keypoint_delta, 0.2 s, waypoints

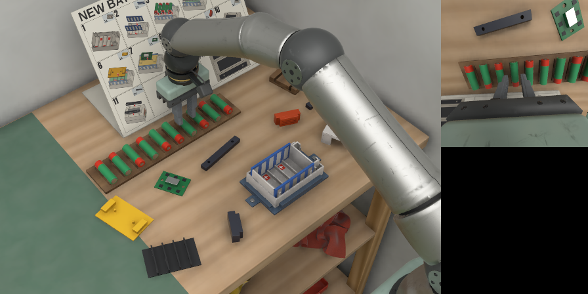R -81 1015 984, 0 100 0, -77 0 -64, 26. Base. Camera 1065, 0 75 66, 100 0 0

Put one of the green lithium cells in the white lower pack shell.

R499517499
